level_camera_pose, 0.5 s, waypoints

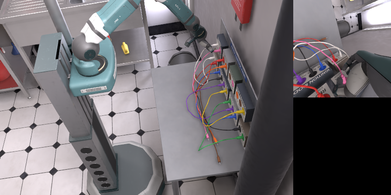R 211 1095 1196, 62 70 -36, -9 52 85, 14, tips 17 26 106, 17 68 108, 6 44 74. Camera 1359, -10 76 64, 99 13 0
R553774549562570464491552585014t500500500i500500500m500500500

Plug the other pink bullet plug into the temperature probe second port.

R554780549561570464492551586014
